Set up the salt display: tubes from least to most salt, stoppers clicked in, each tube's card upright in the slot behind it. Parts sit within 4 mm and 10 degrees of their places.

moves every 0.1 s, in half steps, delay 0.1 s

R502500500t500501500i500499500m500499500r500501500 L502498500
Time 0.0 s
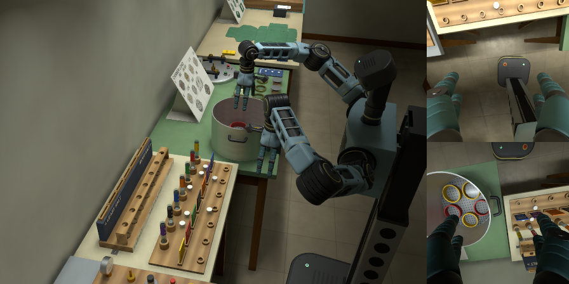C536 R538716621500600500467500406111t519434631i519566631m481566631r481434631e611673640 L553714516500600500533500594112t519566631i519434631m481434631r481566631e575674445

R502498500t500512500i500488500m500488500r500512500
hold
R504496500t500511500i500489500m500489500r500511500
Rt500510499i500490499m500490499r500510499
Rt500511500i500490500m500490500r500510500
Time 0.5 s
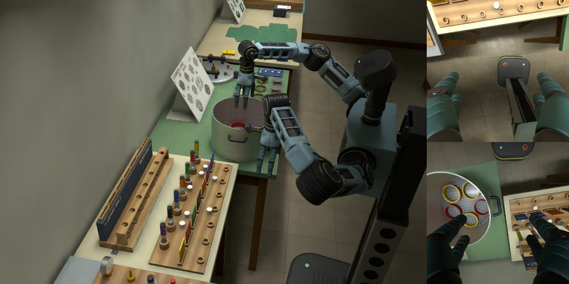C536 R538716621500600500467500406090t519447631i519554632m481554632r481446632e611673639 L553714516500600500533500594112t519566631i519434631m481434631r481566631e575674445

Rt500511500i500489500m500489500r500511500
Rt500512500i500489500m500489500r500511500
Rt500512500i500489500m500489500r500511500
Rt500512500i500489500m500489500r500511500
Rt500512500i500489500m500489500r500511500
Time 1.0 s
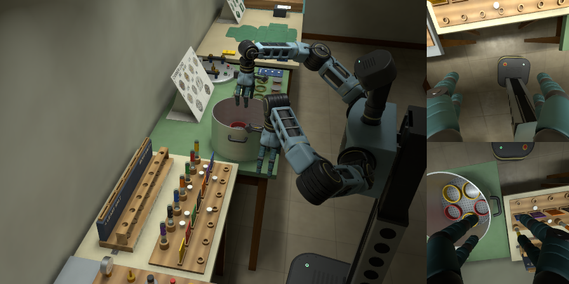C536 R538715621500600500467500406057t519465631i519538631m481538631r481462631e611673639 L553714516500600500533500594112t519566631i519434631m481434631r481566631e575674445

R504498502t500511500i500488500m500488500r500512500
R506498501t500505500i500489500m500489500r500511500
Rt500504500i500494500m500494500r500506500
Ri500497499m500497499r500503499
Rt500507499i500492498m500492498r500508498
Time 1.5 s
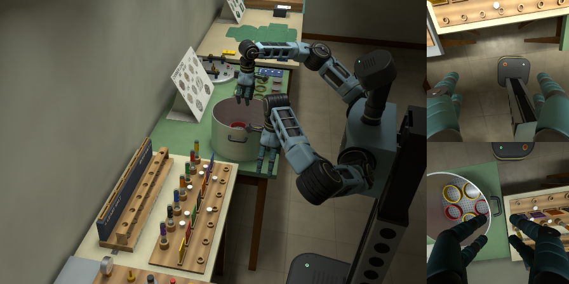C536 R538715621500600500467500406032t519477631i519525632m481525632r481475632e611673640 L553714516500600500533500594112t519566631i519434631m481434631r481566631e575674445

Rt500500499i500498500m500498500r500502500
R502500500t500499500
hold
R502492500i500501500m500501500r500499500e498494498 L504494500e498492502
R504482500e498484498 L504482500e498482502
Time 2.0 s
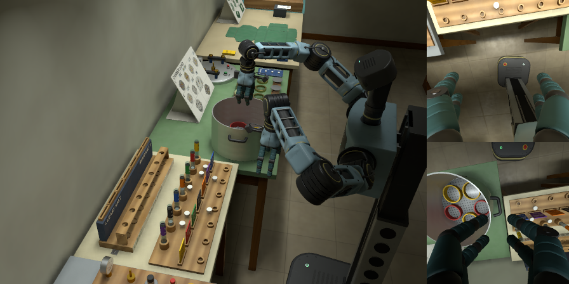C536 R538715621500600500467500406028t519478631i519522631m481522631r481478631e611673640 L553714516500600500533500594112t519566631i519434631m481434631r481566631e575674445

R504468500e498470498 L504468502e498468502
R504454500e498458498 L504454502e498456502
R502442500e498448496 L502442502e498446504
R502434500e495444494 L502434500e498442504
R502434502e497444494 L502434500e498442504
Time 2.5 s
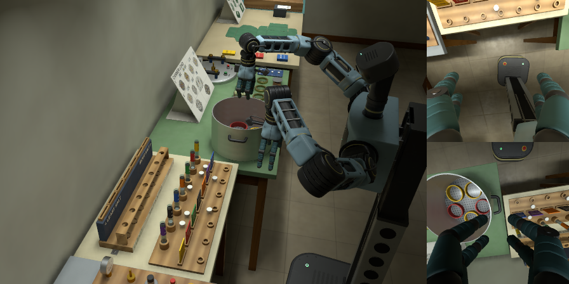C536 R538705621500600500467500406028t519478631i519522631m481522631r481478631e611664639 L553704516500600500533500594112t519566631i519434631m481434631r481566631e575665445

R504440502e498446496 L502440500e498444502
R504444502e498448498 L502444500e498446502
R504448500e498450498 L502448500e498446500
R502448500e498448498 L502448500e498446500
R502446500e498448498 L504446500e498446502
